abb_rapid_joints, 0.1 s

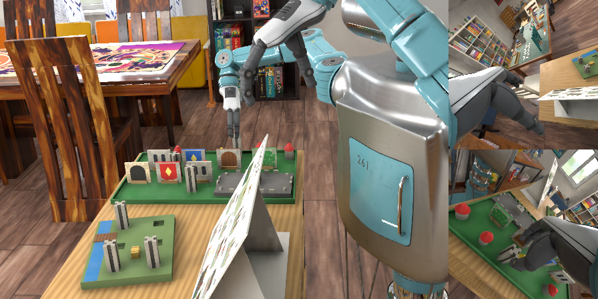R joints 90 118 -97 72 133 -90 -111, 161 -640 102, 0 0 -100, 50 87 0, 48, tips 15 16 125, 21 79 126, 4 79 125. L joints 132 24 -64 94 88 -115 69, 433 99 475, 0 0 -100, -100 0 0, 96, tips 15 12 123, 21 -106 124, 4 -106 125. Torso joints 279. Base. Camera 859 812 734, -38 -84 -40, -89 44 -8
T_ROB_R: MoveAbsJ [90.3,118.4,-96.9,72.5,133.4,-90.2,-111.1], vmax, fine, tool0;
T_ROB_R: g_MoveTo 48.4;
T_ROB_R: Set_thumb [14.8,15.6,124.5];
T_ROB_R: Set_index [20.7,78.8,125.6];
T_ROB_R: Set_middle [3.7,79.1,125.1];
T_ROB_L: MoveAbsJ [131.8,23.8,-63.6,94.0,88.2,-115.1,68.9], vmax, fine, tool0;
T_ROB_L: g_MoveTo 96.0;
T_ROB_L: Set_thumb [15.2,12.0,123.1];
T_ROB_L: Set_index [21.2,-105.7,124.2];
T_ROB_L: Set_middle [4.1,-106.2,125.3];
Set_torso [279.4];
Set_base [0.0,0.0,0.0];

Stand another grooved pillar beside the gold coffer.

T_ROB_R: MoveAbsJ [91.5,117.0,-101.4,71.5,133.8,-87.9,-113.4], vmax, fine, tool0;
T_ROB_R: g_MoveTo 24.8;
T_ROB_R: Set_thumb [14.8,28.6,124.5];
T_ROB_R: Set_index [20.7,66.8,125.6];
T_ROB_R: Set_middle [3.7,67.1,125.1];
T_ROB_L: MoveAbsJ [131.8,23.9,-63.6,94.0,88.2,-115.2,68.9], vmax, fine, tool0;
Set_base [-0.1,-0.1,0.0];
